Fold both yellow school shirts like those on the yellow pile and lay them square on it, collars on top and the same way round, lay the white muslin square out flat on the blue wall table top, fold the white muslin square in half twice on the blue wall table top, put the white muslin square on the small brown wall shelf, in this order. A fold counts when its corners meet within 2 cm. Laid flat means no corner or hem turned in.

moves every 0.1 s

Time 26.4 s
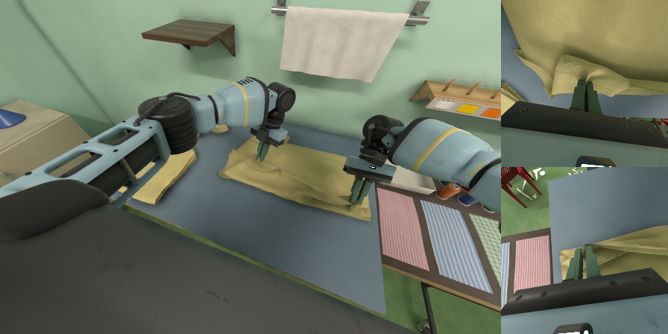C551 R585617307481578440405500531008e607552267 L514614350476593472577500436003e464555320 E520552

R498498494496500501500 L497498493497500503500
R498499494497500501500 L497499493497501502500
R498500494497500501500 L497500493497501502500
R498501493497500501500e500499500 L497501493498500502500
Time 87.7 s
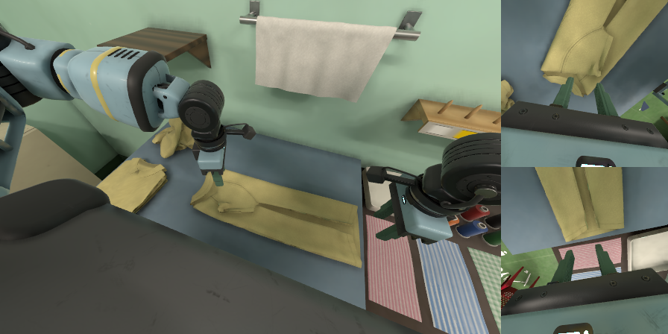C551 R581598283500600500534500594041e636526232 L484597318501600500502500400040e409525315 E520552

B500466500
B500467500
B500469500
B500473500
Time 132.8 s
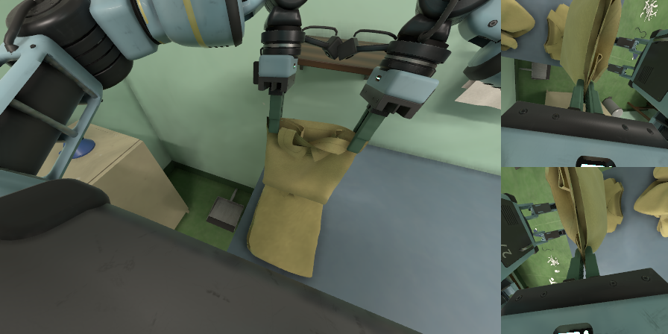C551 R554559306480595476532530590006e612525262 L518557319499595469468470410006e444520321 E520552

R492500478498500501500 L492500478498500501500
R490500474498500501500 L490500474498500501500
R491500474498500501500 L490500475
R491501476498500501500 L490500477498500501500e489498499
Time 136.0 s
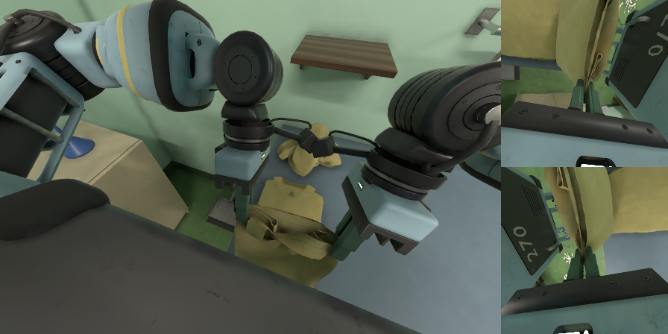C551 R539573265476590463530543585006e622532255 L503572279494590456470456415006e431526322 E520552

R505512515e501504500 L505512514
R506513515499500501500 L505513515499500500500
R506513516499500501500 L506514516
R506515517498500501500 L506516517498500501500
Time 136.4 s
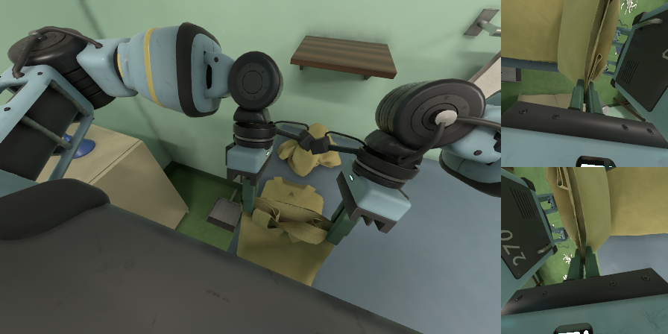C551 R542579272475589462530545584006e622536255 L505578286494589455470455416006e432531323 E520552

R506515518498500501500 L507516518498500501500
R507516519498500501500 L507517518498500501500
R507517519498500501500 L507517518498500501500
R507518519498500501500 L507518519498500501500e507508501
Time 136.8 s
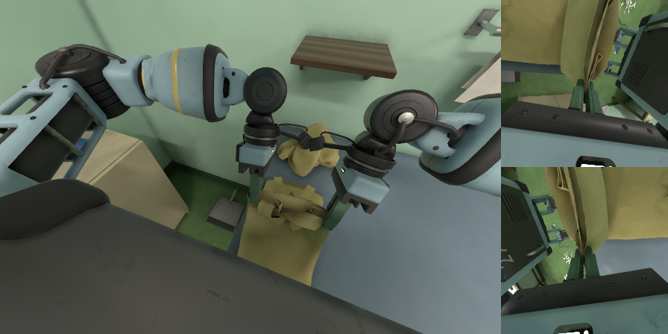C551 R545587281474587458529548582006e621541257 L508586294492587451470451418006e435536324 E520552

R507518519497500501500 L507518519498500501500
R508518519497500501500 L508518520497500501500
R508519520497500501500 L508520520497500501500
R508519520497500501500 L508520519497499501500
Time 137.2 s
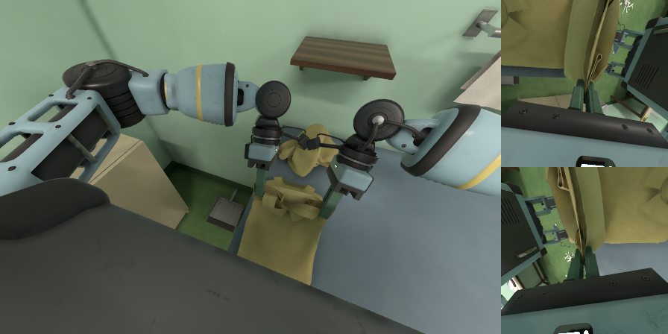C551 R548595290472584454529553580006e618547260 L512594303491584447471447420006e439542325 E520552

R507519519497500501500 L507520518497499501500
R507519519497500501500 L507519519497500501500
R507519519497500501500 L508519519498500501500
R507520518497500501500 L507520518498500501500
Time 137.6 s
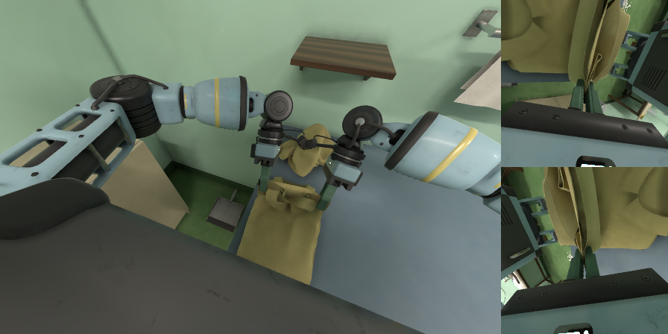C551 R551604298471581450528557577006e613552263 L515603311490582443473443423006e445548324 E520552

R507519518497500501500 L507520518497500501500e517510499
R507517516497500501500 L507518516497500501500
R506516515498500501500 L506516514498500501500
R505513513498500501500 L505513512498500501500
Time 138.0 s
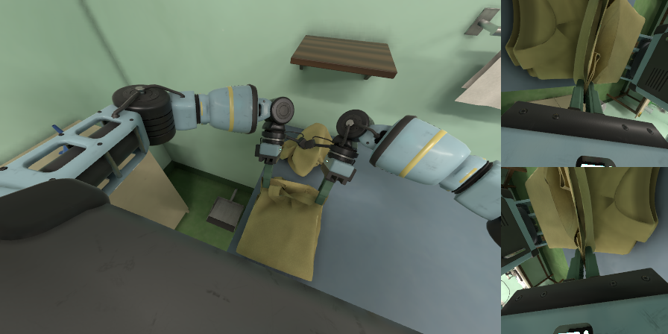C551 R554611305470579446527561575006e607556267 L518610318488579439473439426006e453552323 E520552

R503513510498500501500 L504513510498500501500
R503511509499500501500 L504512510
R503510508499500501500 L503511508499500500500
R503509507498500500500 L502509507499500501500
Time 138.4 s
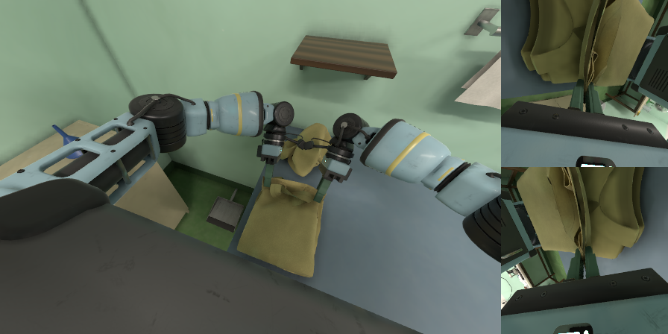C551 R556616308468577444526563573006e603559269 L519615322488577437474436427006e458556322 E520552

R502508505498500500500 L502507505499500501500
R501504503 L501504503
hold
hold
hold
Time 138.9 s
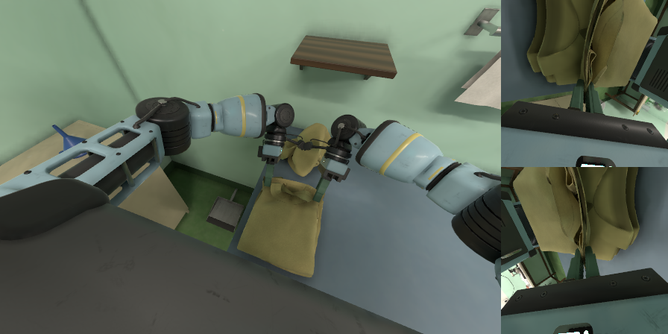C551 R556617309468576443526564572006e600560270 L520616323487576437474436428006e461557321 E520552

hold
hold
R501500501
L501500501
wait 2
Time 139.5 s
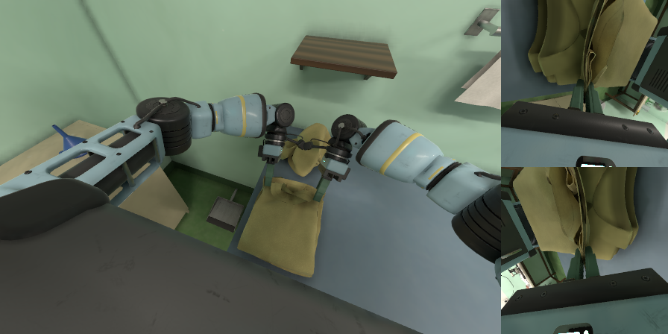C551 R556617310468576443526564572006e600560270 L520616323487576437474436428006e461557321 E520552

hold
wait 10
R502504502 L502504501499500500500
R504508504499500500500 L504508503
R504508504 L504508503499500500500
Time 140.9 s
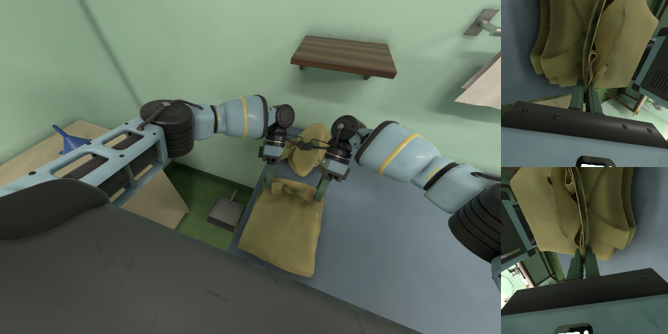C551 R557619310468576443526565572006e599561271 L521618324487576436474435428006e463558321 E520552

R503505503499500501506 L503505503499500501506
R502503502 L502503502
R502502502500500500518 L501502503500500500515
R501499503 L501501502
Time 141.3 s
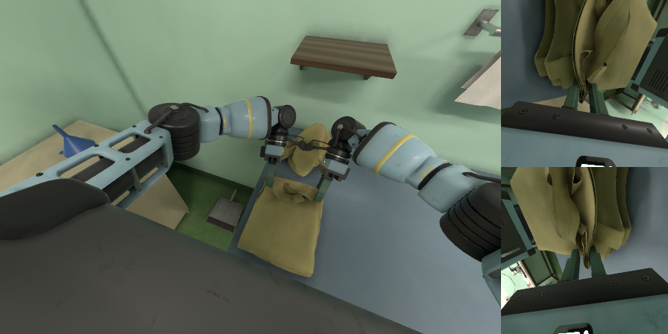C551 R558619311468575442525566571024e597561272 L522618325487575435475434429024e466559320 E520552

R501499503 L501501503
R502498505501500499500 L502500505502500499500
R503497507503500499500 L503499508504500499500
R504495510504500498500 L503497511504500498500
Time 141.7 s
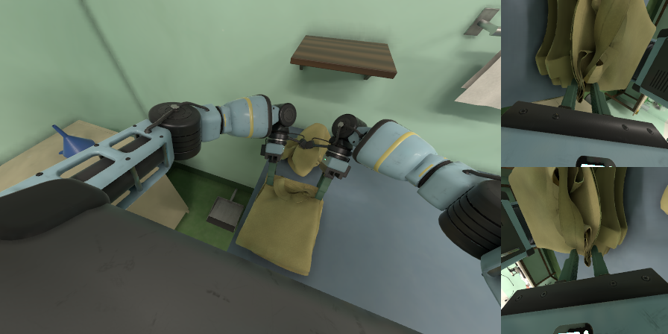C551 R559619313468576444526564572025e597560272 L522617327487576437475436428024e467558319 E520552

R505494512504500498503 L504495513504500498503
R505493513504500499500 L505493514504500498500
R505493512504500499500 L505492513504500499503
R505492510504500498500 L503492511504500499500
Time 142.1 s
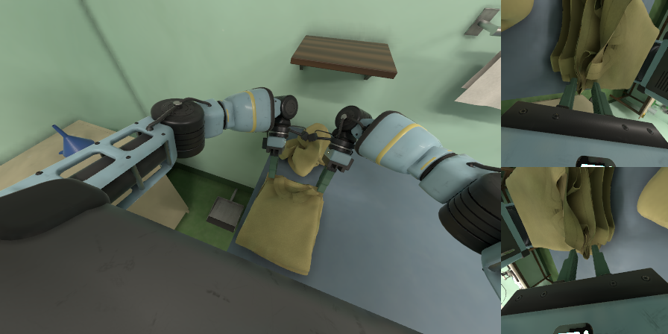C551 R561616318470580448527559576028e595558273 L524615332489580441473441424028e470556319 E520552

R504491508504500498500 L502492509504500499500e500489501
R504490506506500498500 L500491507506500497500
R505490504508500497500 L499489506509500496500
R506488503510500496500e520484492 L497487506510500496500
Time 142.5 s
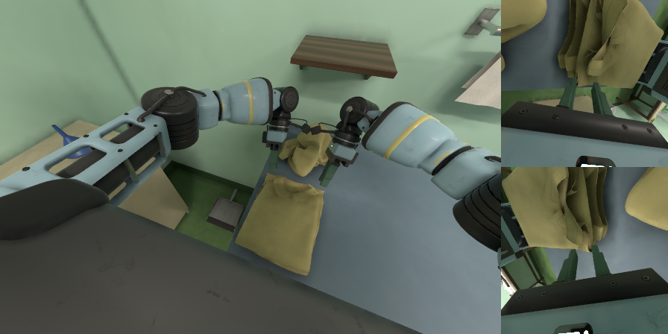C551 R563611321473586456529551581028e598554272 L524610336492586449471449419028e465551321 E520552

R507486502510500497500 L496485506510500497500
R508483501510500497500 L495483507510500497500
R509482501510500496503 L494482507510500496500
R510480501510500496500 L493480507509500496500
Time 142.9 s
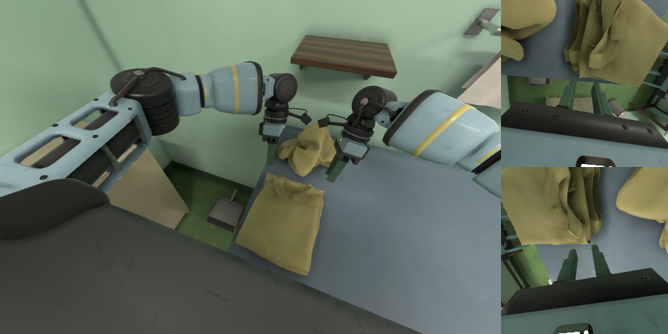C551 R566604322478593470531536588031e607546268 L522603338497593463468464412028e455544323 E520552

R511478500509500497500 L492478507509500496500
R512477499509500497500 L491477507509500496500e477479501
R511478499509500497500 L491478506509500497500e479481500
R506486499506500498500 L494486504e489490500
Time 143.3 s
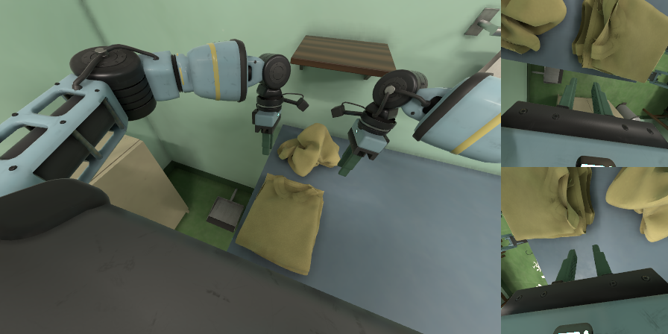C551 R571595322483597484533521592031e615540262 L518594341502597477467479408028e446536324 E520552

R502496499
L500500501500500500500
hold
hold
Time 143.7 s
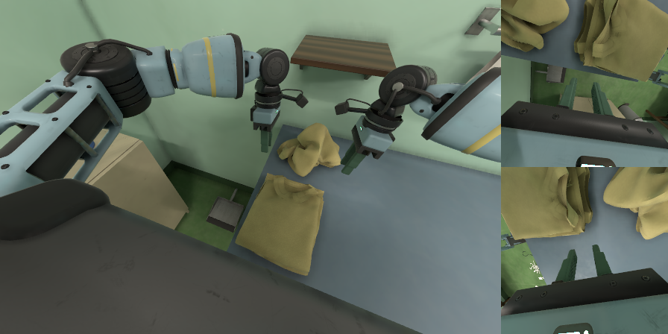C551 R572593322484598485533520592031e616539261 L518592342502598478467480408028e445535324 E520552

hold
hold
R488503491501500498497
R476506482503500496500
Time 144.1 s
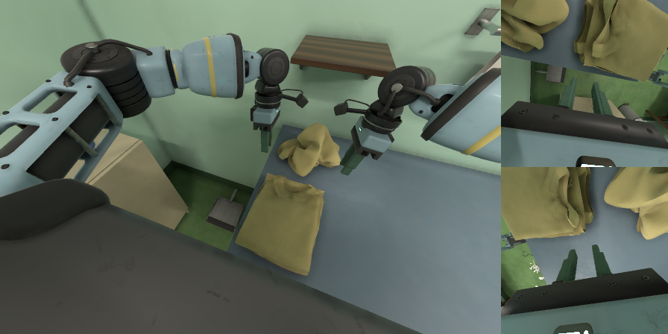C551 R570594320485598486533519592028e616539261 L518592342502598478467480408028e445535324 E520552

R472507479504500495500
R472507479504500496497
R472508479504500496500
R474508478504500496500e496496503
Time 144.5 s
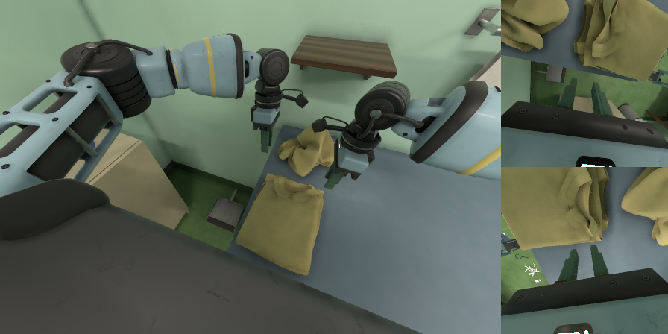C551 R557597311492599492534510593025e616539261 L518592342502598478467480408028e445535324 E520552

R474508478504500496500e495495504
R474508478504500496496
R474509478504500496500
R474509478503500497500
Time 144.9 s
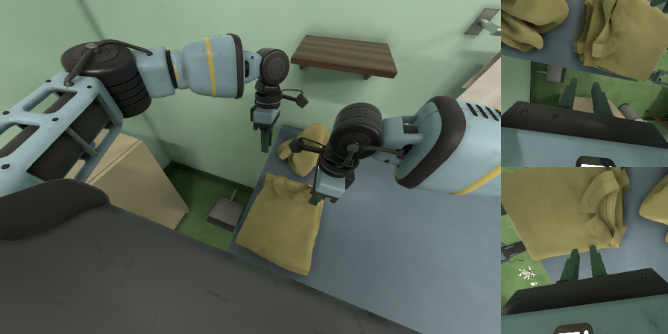C551 R546601301498600499535502594021e613537264 L518592342502598478467480408028e445535324 E520552

R474510475502500498500
R472510473
R470510472
R470511471
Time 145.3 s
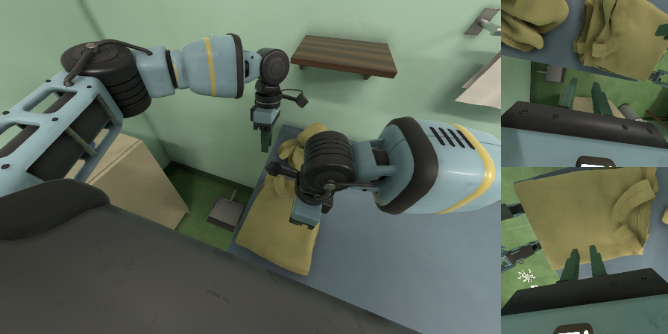C551 R534605290500600501535499594021e606539268 L518592342502598478467480408028e445535324 E520552

R472512472e480505512
R475512474
R481512480
R487513486
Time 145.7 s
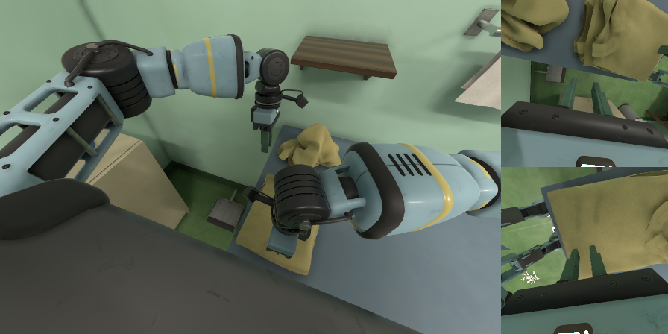C551 R523611279500600501535499594021e598542273 L518593342502598478467480408028e445535324 E520552

R493514493
R497516497
R498517498
R498517499
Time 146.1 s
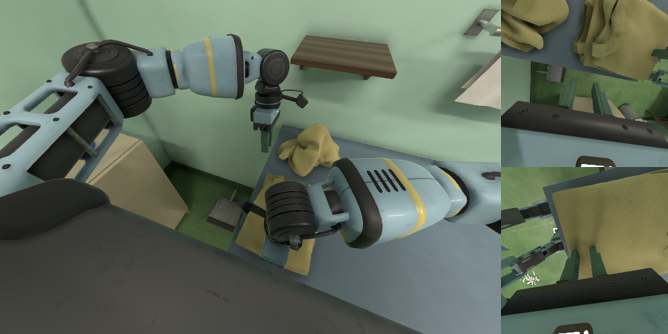C551 R521618277500600500535500594021e596547274 L518593342502598478467480408028e445535324 E520552

R499514499
R500509500
R502507499
R503507499499500500497
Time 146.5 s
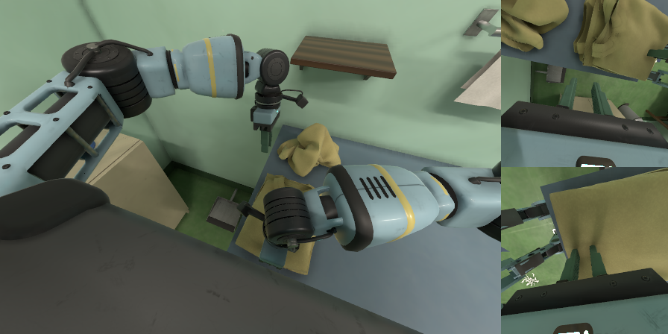C551 R521621277500600501535499594021e596549274 L518593342502598478467480408028e445535324 E520552

R505506498499500500509
R507506497
R509507497
R510506496
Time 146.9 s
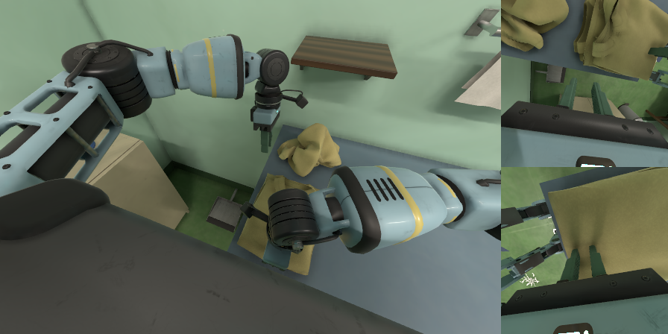C551 R522621276499600501534500594020e598549273 L518593342502598478467480408028e446535324 E520552

R510506496
R509506497
R507503498
R506499500
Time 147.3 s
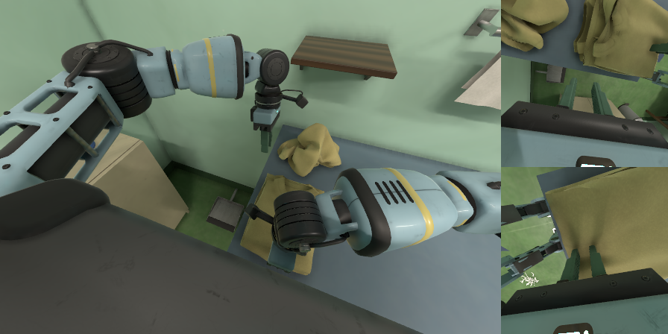C551 R524620275499600501534500594020e600549272 L518593342502598478467480408028e445535324 E520552

R506492502
R505486504e503487499
R504483505 L500500500
R504482506
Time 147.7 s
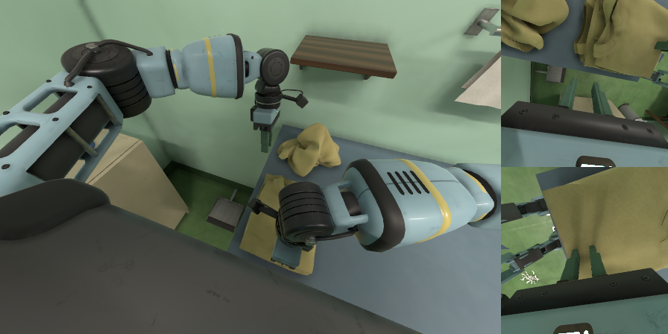C551 R526615276500600500535500594020e601544271 L518592342502598478467480408028e445535324 E520552

R507484506
R512486506
R520487505
R527487505
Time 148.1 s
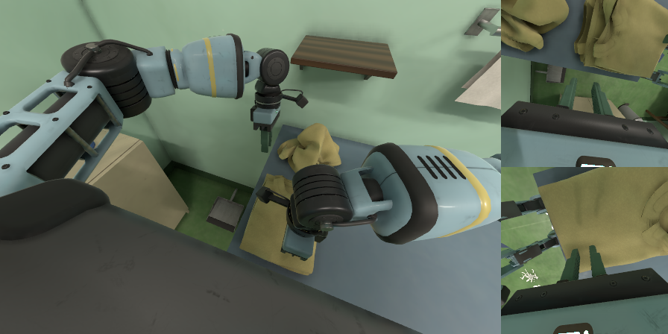C551 R532608279500600500535500594020e607540268 L518592342502598478467480408028e445535324 E520552

R534487506
R539488506
R543488506
R543489506e529490469
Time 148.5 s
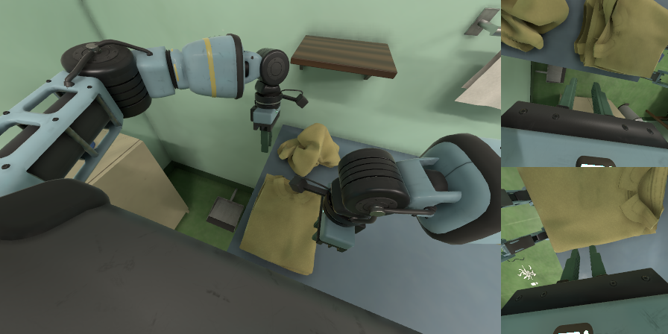C551 R548603282499600500535500594020e620537257 L518592342502598478467480408028e445535324 E520552

R527493504
R509498501
hold
hold
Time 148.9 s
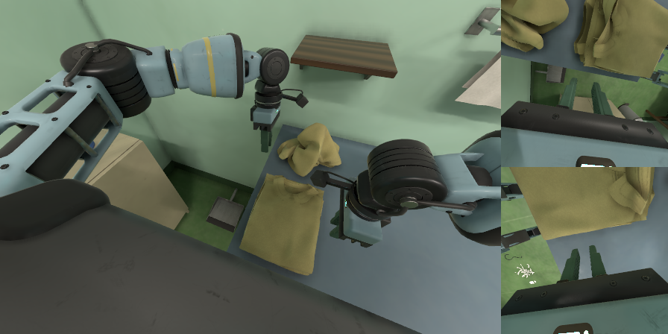C551 R555601282500600500534500594020e625535251 L518592342502598478467480408028e445535324 E520552

R500500500
hold
R492502507
R478507519
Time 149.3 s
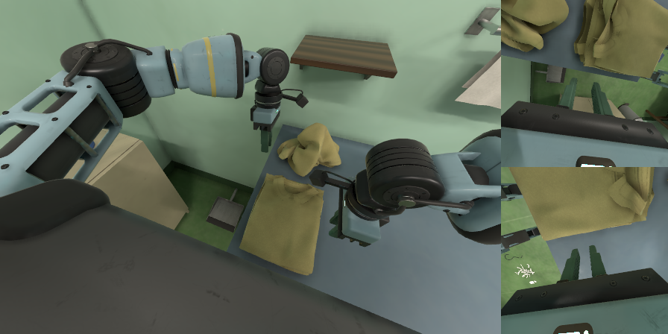C551 R554601284500600500535500594020e624535253 L518592342502598478467480408028e445535324 E520552

R469510527
R468510528
R471510525
R475511521
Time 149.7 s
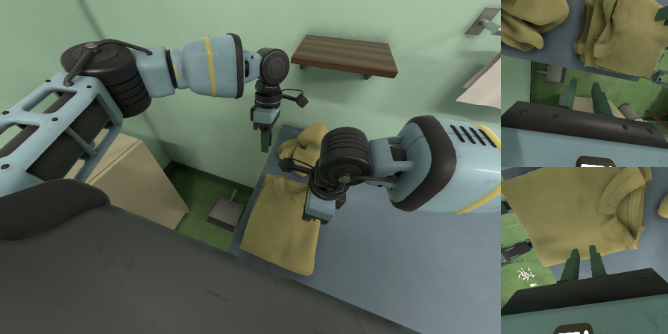C551 R541606295500600499535500594020e611539265 L518592342502598478467480408028e445535324 E520552

R480511516
R485512512
R490512508
R494513504
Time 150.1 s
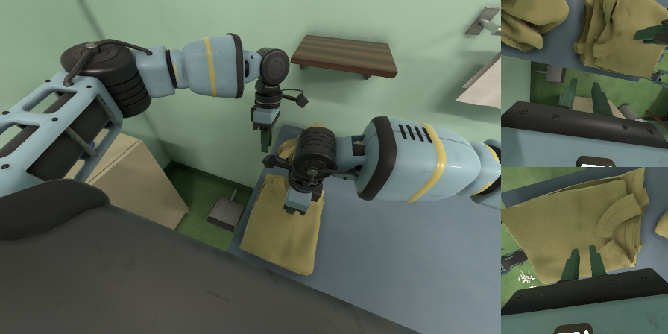C551 R534611301500600500535500594020e603542270 L518592342502598478467480408028e445535324 E520552

R496514501e494504503
R497515501
R497515501
R497515501
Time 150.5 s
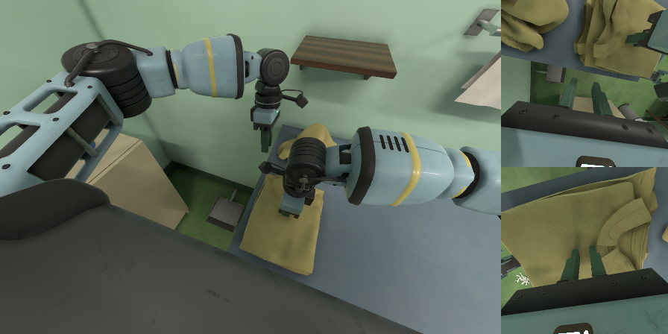C551 R532618301500600500534500594020e601545272 L518593342502598478467480408028e445535324 E520552

R499511501
R500508501
R500506501
R500505502
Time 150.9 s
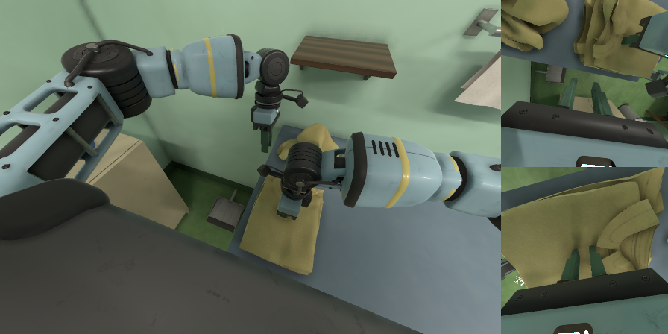C551 R532620302500600500535500594020e600547272 L518592342502598478467480408028e445535324 E520552

R501505505
R503505508
R504505509
R505505510
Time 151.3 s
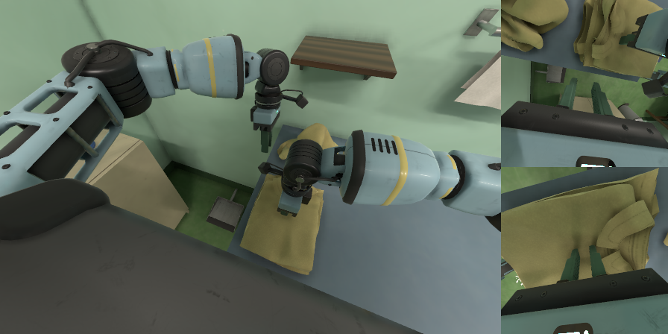C551 R533620304500600500534501594020e600547272 L518592342502598478467480408028e445535324 E520552

R504505509
R504505508
R503502505
R503498502
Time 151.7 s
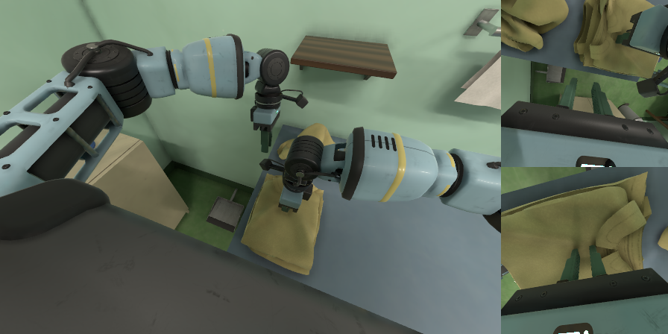C551 R533620306499600499534501594020e600547272 L518592342502598478467480408028e445535324 E520552

R504491501
R504483500
R504479499
R504479498
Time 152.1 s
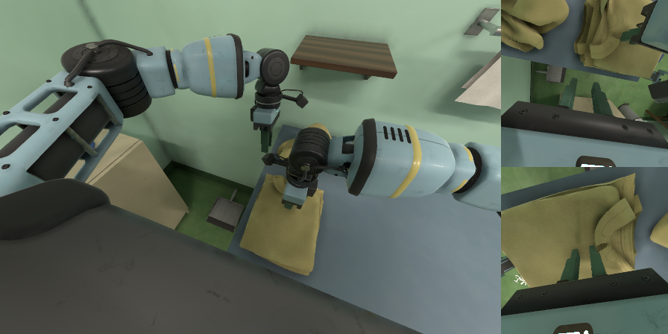C551 R535614306500600500535500594020e602544271 L518592342502598478467480408028e445535324 E520552

R506482497500500500503
R509485497
R515487497500500500503
R521488495
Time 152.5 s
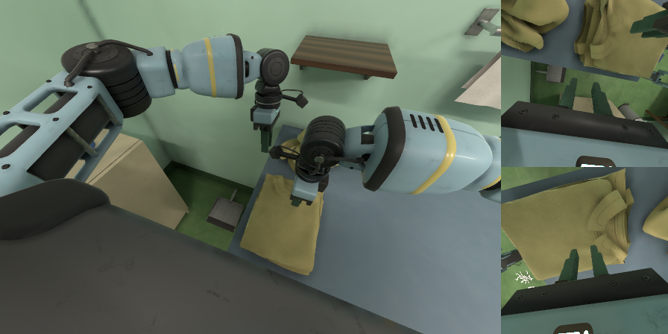C551 R539607305500600500534500594024e606540269 L518592342502598478467480408028e445535324 E520552

R526488494
R531489493
R536490492500500499505e527491477
R540491491e526490475
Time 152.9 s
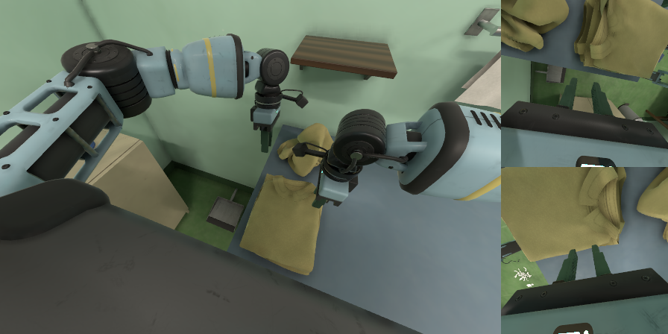C551 R553602302500600501535499594029e617537260 L518592342502598478467480408028e445535324 E520552

R543492491
R546493490
R537495492
R518498496
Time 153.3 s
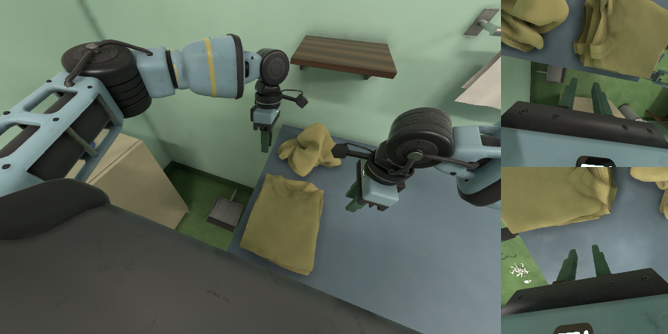C551 R571599298500600501534499594029e628535248 L518592342502598478467480408028e445535324 E520552

hold
hold
hold
R494500501500494500509
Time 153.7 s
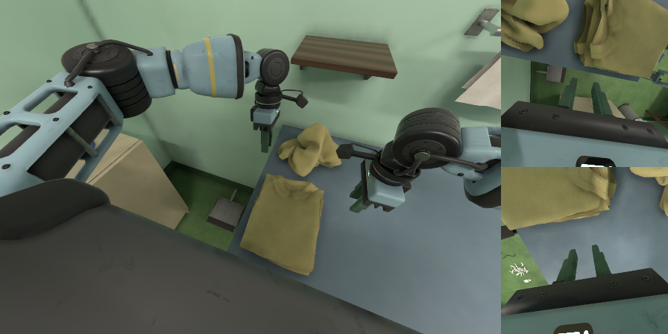C551 R572599298500600500534500594029e629535247 L518593342502598478467480408028e445535324 E520552

R488500502500486500516
R485501502500483500500
R485501502500483500508
R486501502500484500500
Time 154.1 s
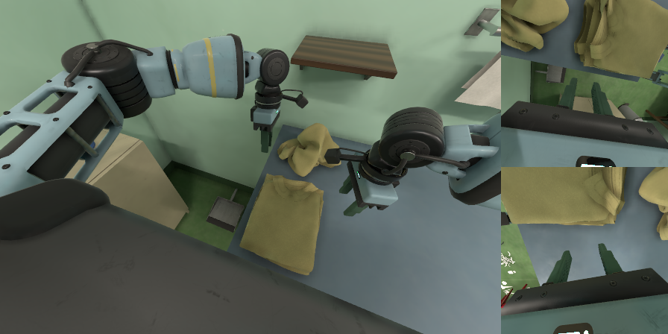C551 R566599299500600500512500599053e626536251 L518593342502598478467480408028e445535324 E520552

R486501502500484500507
R486502502500483500500
R486502502500483500508e492498509
R486503502500484500500
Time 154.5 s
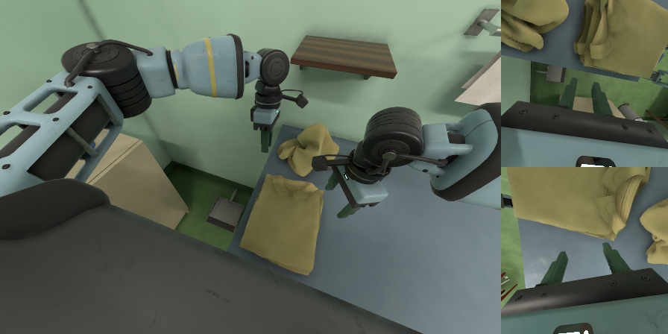C551 R560600299500600500487500599068e622536255 L518592342502598478467480408028e445535324 E520552

R486503502500484500507
R486502502500484500500
R486503502500483500508
R486504502500483500500
